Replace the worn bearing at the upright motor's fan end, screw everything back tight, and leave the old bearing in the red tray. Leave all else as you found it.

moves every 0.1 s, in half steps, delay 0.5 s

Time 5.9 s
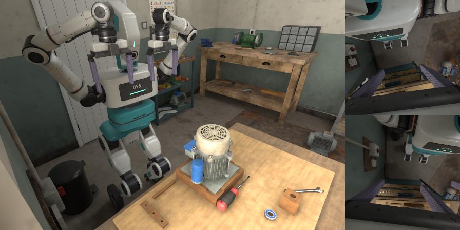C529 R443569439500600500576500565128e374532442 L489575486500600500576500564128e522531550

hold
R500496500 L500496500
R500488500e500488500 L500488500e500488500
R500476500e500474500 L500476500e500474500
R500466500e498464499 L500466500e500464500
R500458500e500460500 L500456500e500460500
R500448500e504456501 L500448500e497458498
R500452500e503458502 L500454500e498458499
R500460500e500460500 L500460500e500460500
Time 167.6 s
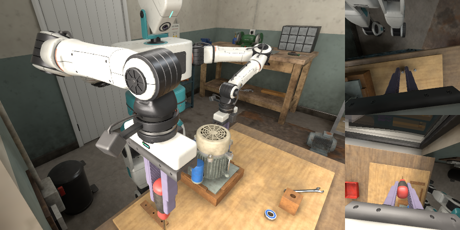C529 R495587319500600500429500571029e436522365 L558643442500600500570500571018e607551494

L499384502502524501500e491450516
L499386494502524501500e489454505
L496390485501526498500e486450488
L485406462501528498500
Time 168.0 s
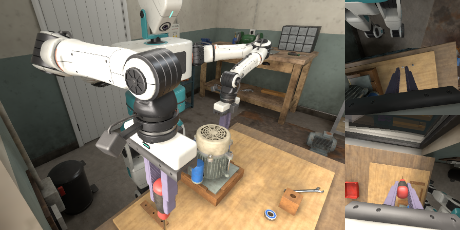C529 R495587319500600500429500571029e436522365 L558627442500600499577500563018e606543498

L472434432502528501500
L464464409502528501500
L459488395500526500500
L458498390500524500500
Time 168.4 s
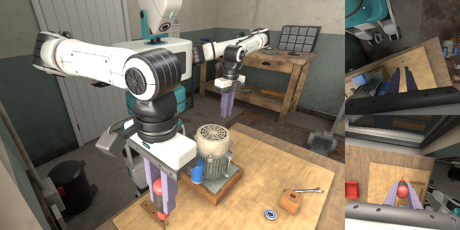C529 R495587319500600500429500571029e436522365 L558601441500600499588500548018e604531500

L458502390500524500500e449494398
L456504389497524500500e442496405
L457504387497524500500
L459502388497524500500
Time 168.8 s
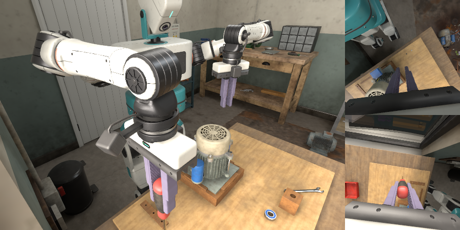C529 R495587319500600500429500571029e436522365 L551588425500600500596500528018e598525480

L459502388496522499500
L458506392497522498500
L461512402498524499500
L473530427497524500500
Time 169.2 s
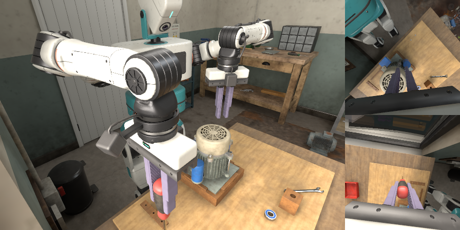C529 R495587319500600500429500571029e436522365 L542588401500600501600500509018e585525458

L488556465496520499500e481524482
L499564494496516499500
L504556508498512499500
L505544506498506499500
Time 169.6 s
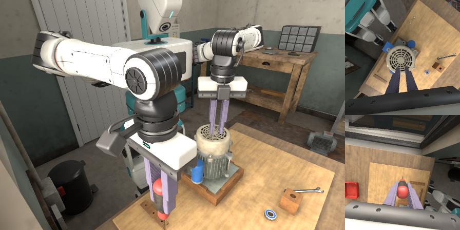C529 R495587319500600500429500571029e436522365 L532589378500600502600500491018e566529440

L500530503
L500516500500500500482
L500508500
L500502500
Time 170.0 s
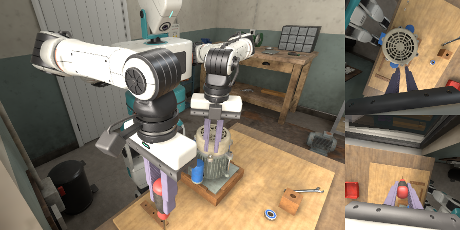C529 R495587319500600500429500571029e436522365 L529600371500600500597500476018e565535438

hold
hold
hold
hold
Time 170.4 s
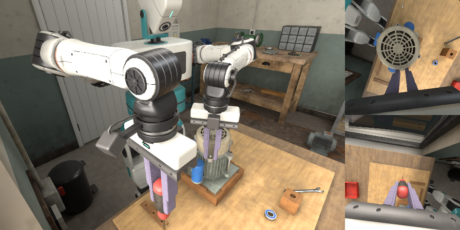C529 R495587319500600500429500571029e436522365 L530605372500600500597500475018e566537438

L503496500
hold
L502496501
hold
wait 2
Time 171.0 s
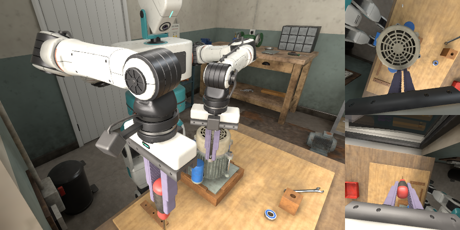C529 R495587319500600500429500571029e436522365 L529605372500600500597500475008e566537438

L501486498
L500470497
L496444492
L495426489
L503430510e496460512
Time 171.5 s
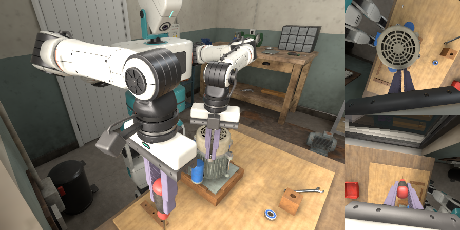C529 R495587319500600500429500571029e436522365 L529605372500600500597500475008e566537438

L514448539
L526470577
L533490606
L538498620e592490581
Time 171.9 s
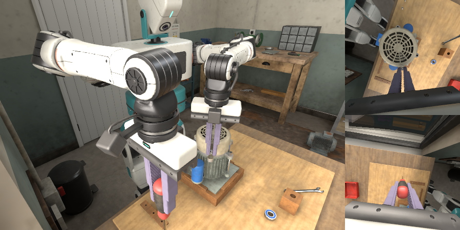C529 R495587319500600500429500571029e436522365 L529595371500600500597500475008e562532438

L539500622e582490589
L537500621
L537502621
L538506620
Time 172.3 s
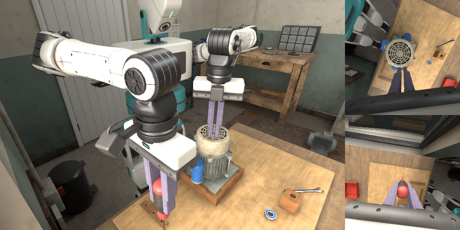C529 R495587319500600500429500571029e436522365 L533586383501600499597499475008e576526449

L536514616
L530542597e541526585
L523574572e531538563
L511602540e523548530
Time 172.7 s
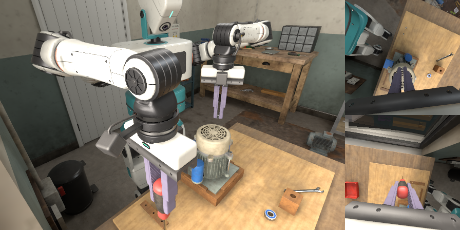C529 R495587319500600500429500571029e436522365 L542586409500600499597499475008e593526469

L504620515e513554502
L500626503e510558490
L500624500e508562489
L498620499e505558486
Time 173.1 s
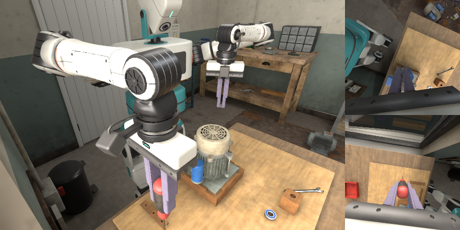C529 R495587319500600500429500571029e436522365 L549592432500600499597500475008e602532488

L498614499e502554487
L500586500
L500554500
L501530498
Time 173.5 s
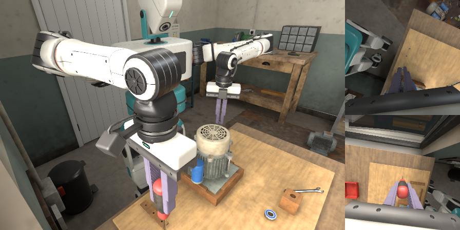C529 R495587318500600500429500571029e436522365 L550619436500600501597500475008e605544486

L501518498
L500508500
hold
hold
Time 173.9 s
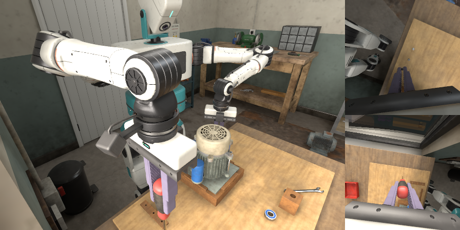C529 R495587318500600500429500571029e436522365 L550641436500600501597500475008e604554483

L500502500500500500510
hold
hold
hold
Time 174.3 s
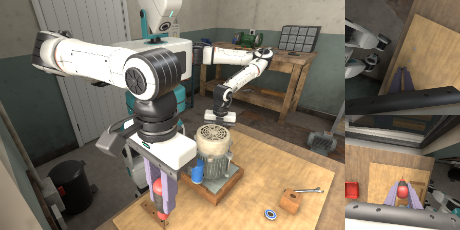C529 R495587319500600500429500571029e436521365 L550644435500600500597500475008e604555483

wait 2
L502492501
L502480501
L500458500500494500500
L498430499499484502500
L500408500500476500500
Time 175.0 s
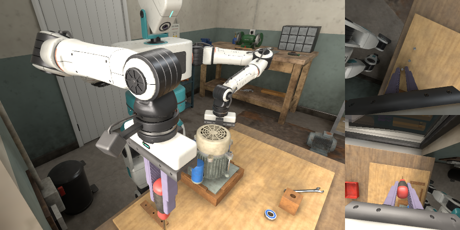C529 R495587319500600500429500571029e436522365 L550644435500600500597500475018e604556483

L499392502500472500500e500442514
L499386502502468501500e495438511
L500384500502468501500e492440511
L500382497502468501500
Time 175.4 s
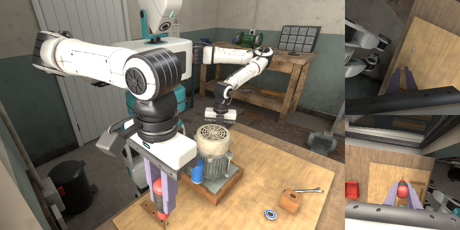C529 R495587319500600500429500571029e436522365 L550637436500600500598500478018e605551485

L499384492502466501500
L491398471501464498540
L479420443501462498540
L470450418502462501540e460456425
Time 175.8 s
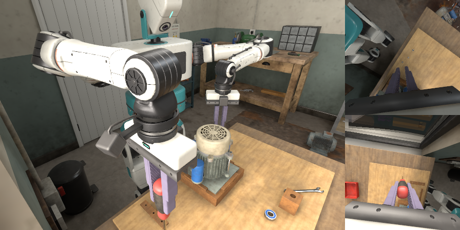C529 R495587319500600500429500571029e436522365 L550613436500600500600500501018e604538488

L464478399502464501540e453468413
L463496389500466500540e446482406
L462502388498468499540e441490410
L464504394497470500537e440496419
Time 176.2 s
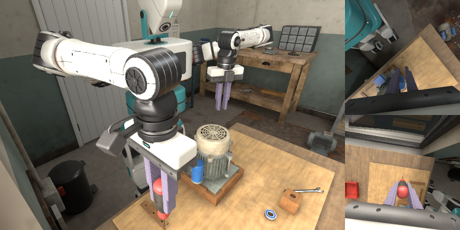C529 R495587319500600500429500571029e436522366 L549589431500600499596500527020e600527483

L467508404497472500500
L478522431497476500500
L489542463497482500500
L499556487497488500500
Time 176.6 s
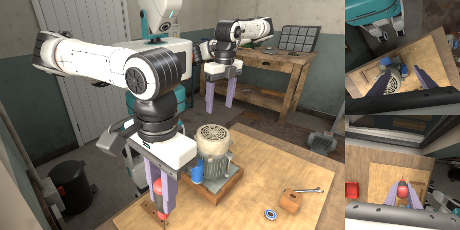C529 R495587319500600500429500571029e436522365 L541585409500600501585499552102e587522463

L501558498
L500552500
L500544500
L500530500500500500496e501506498
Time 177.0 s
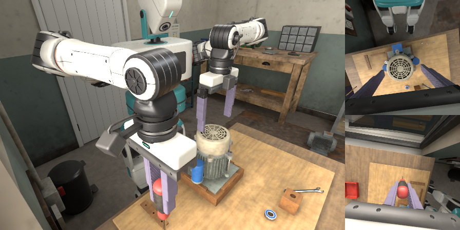C529 R495587318500600500429500571029e436522365 L534588391500600501573500568128e578524452

Le498498499
L500502500
hold
L500500500500500500496
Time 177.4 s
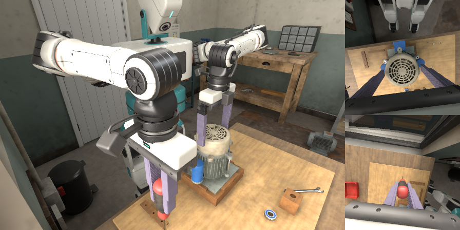C529 R495587319500600500429500571029e436522365 L534600391500600500571500571128e580530451

hold
L500500500500500500496
hold
L500500500500500500496
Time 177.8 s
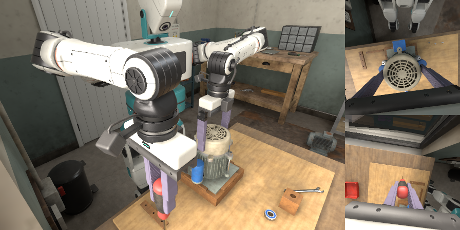C529 R495587319500600500429500571029e436522365 L535603390500600500571500571124e580529450

hold
hold
hold
L500486500
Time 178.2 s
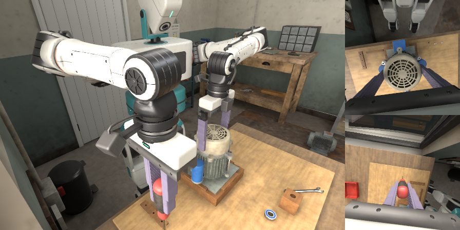C529 R495587319500600500429500571029e436522365 L535603390500600500571500571119e580529450

L500472500
L500454500
L500438500
L502432501
L507438507
L527460524
L553480542e539488549
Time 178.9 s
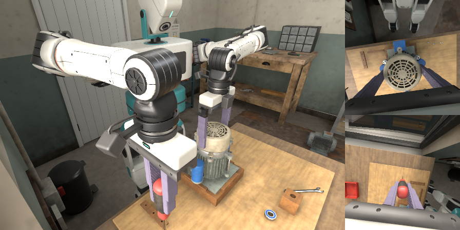C529 R495587319500600500429500571029e436522365 L535597391500600500571500571119e579527451

L576494558e555496571
L589498572e564506584
L594500575e560512589
L594498575e552514593
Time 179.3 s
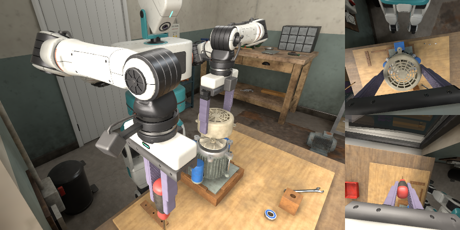C529 R495587318500600500429500571029e436522365 L537585393500600500571500571119e580522454

L594498575e544518594
L594500575e537522594
L594500575e529524594
L592502574e522526591
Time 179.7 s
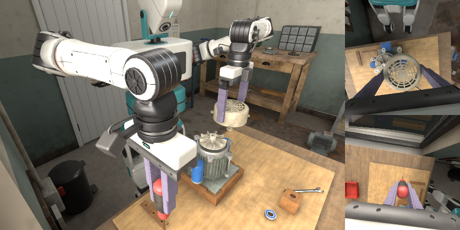C529 R495587319500600500429500571029e436522365 L556584407499600499571501571119e594523473

L585520570e516534585
L575544560e511538571
L548576539e508542547
L525602517e508542527
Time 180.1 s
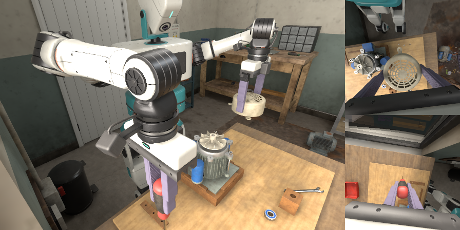C529 R495587319500600500429500571029e436522365 L577584424499600500571501571119e603528494

L510614507e506540512
L502616501e505534503
L498618499e505536496
L498616499498500499500e504534491
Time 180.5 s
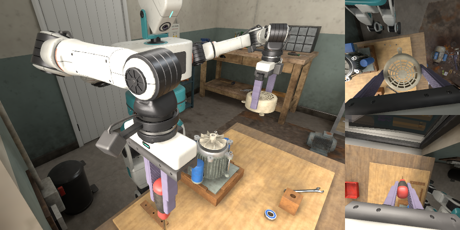C529 R495587319500600500429500571029e436522365 L593594437499600500571501571119e605537510

L500606500e502528490
L500590500
L500560500
L500534500
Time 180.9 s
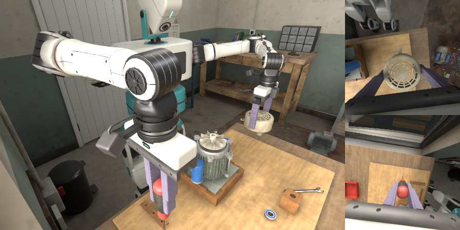C529 R495587319500600500429500571029e436522365 L594620438500600501571500571119e607545511

L498514499
hold
hold
hold
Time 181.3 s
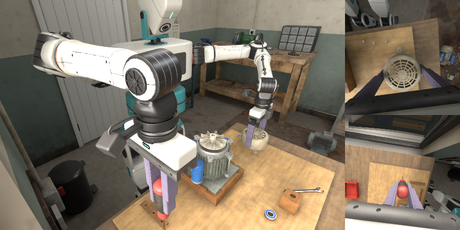C529 R495587319500600500429500571029e436522366 L594640438500600500571500571119e607551508

L500502500500500500510
hold
hold
hold
hold
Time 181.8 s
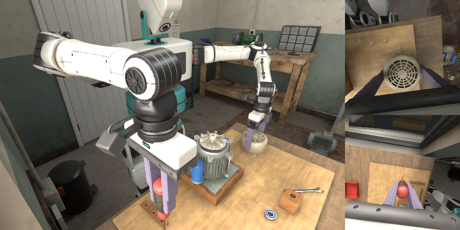C529 R495587319500600500429500571029e436522366 L594642438500600500571500571119e607552508

hold
L500492500
L500480500
L500464500
L500450500
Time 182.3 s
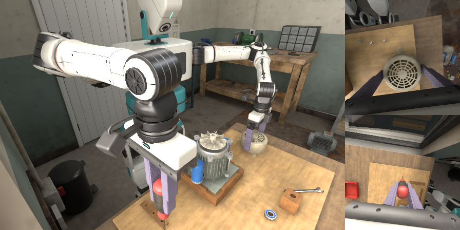C529 R495587319500600500429500571029e436522366 L594642438500600500571500571128e607552508

L500430500
L499412502
L500398500e496462509
L500388500
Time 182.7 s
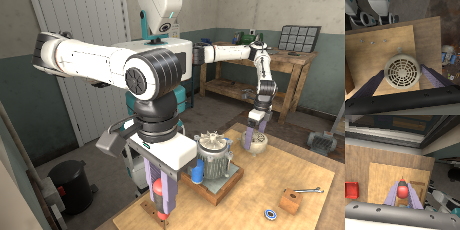C529 R495587319500600500429500571029e436522366 L594638438500600500571500571128e607551509

L497386498
L490388490
L470404474502500501460
L443432455502500501460
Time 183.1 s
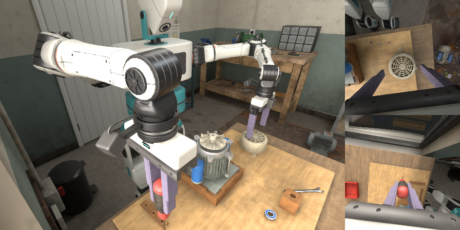C529 R495587319500600500429500571029e436522366 L594619438500600499571500571128e607545512

L423462439500500500460e489460422
L413486429e484464411
L408498426e477472403
L406502425499500502460e470478403
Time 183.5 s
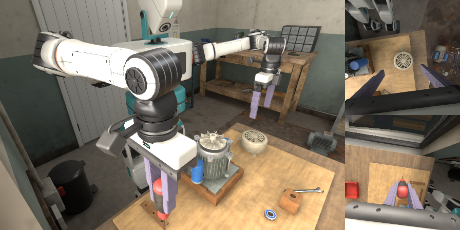C529 R495587319500600500429500571029e436522366 L591595435500600500571500571128e605537508

L408502426499500502460e463482403
L408500426499500502460e456486406
L408500426499500502465e448488407
L406502425e440490411
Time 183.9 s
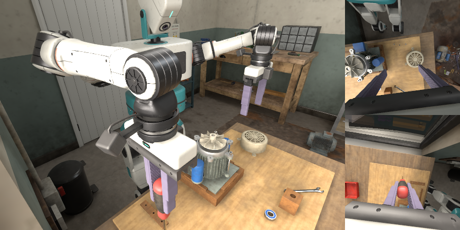C529 R495587319500600500429500571029e436522365 L572590420500600501571499571090e602529488

L413504432
L427506444
L450516460
L478532480
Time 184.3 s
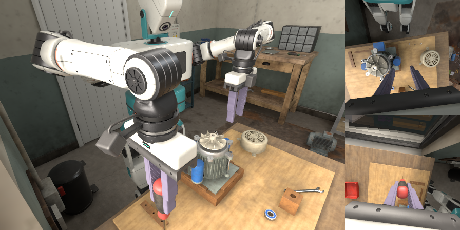C529 R495587319500600500429500571029e436522365 L551590404500600501570499571041e591525467

L496536495
L502530501
L502520501498500499460
L500508500
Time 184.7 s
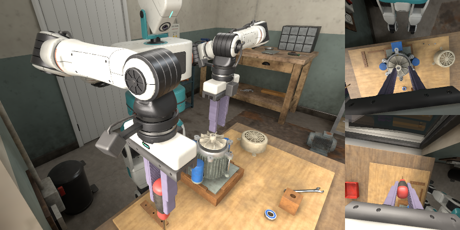C529 R495587319500600500429500571029e436522365 L535592391500600501570499571041e579526452

L500502500
hold
hold
hold
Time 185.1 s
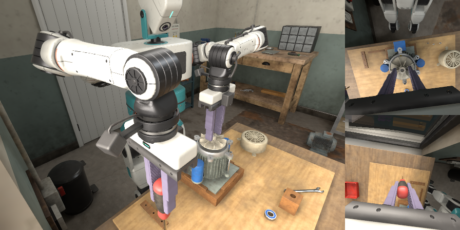C529 R495587319500600500429500571029e436522365 L534599391500600500570500571041e580529451

hold
hold
hold
hold
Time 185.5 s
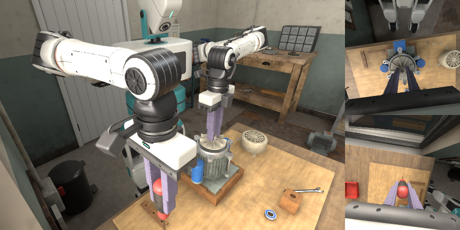C529 R495587319500600500429500571029e436522365 L534599390500600500570500571023e580529451

L500494500
L500488500
L500482500
L500476500
L500472500
L500468500
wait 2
L500504500
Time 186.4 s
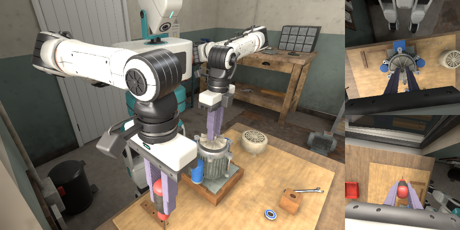C529 R495587318500600500429500571029e436522365 L534599390500600500570500571023e580529451

hold
hold
hold
L500488500
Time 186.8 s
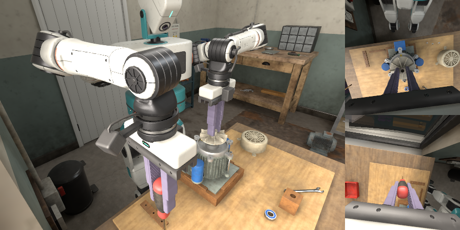C529 R495587319500600500429500571029e436522365 L535594390500600500570500571023e579527451

L500474500e495482504
L507464500
L522466501
L553478498
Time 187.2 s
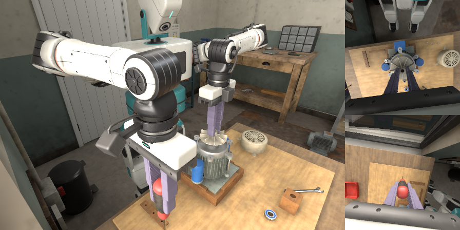C529 R495587319500600500429500571029e436522365 L534594390500600500570500571023e579527451

L586492496
L609500498
L618502499e535512534
L620500499e529510532
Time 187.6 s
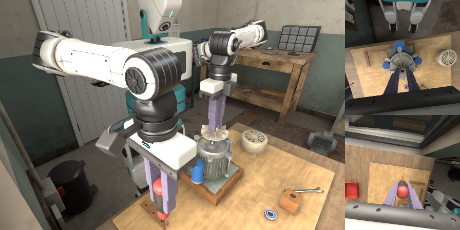C529 R495587319500600500429500571029e436521365 L536588390500600500570500571023e579524452

L620500496e523512523
L616514498e520518517
L604532497e518524513
L577564498e517534507
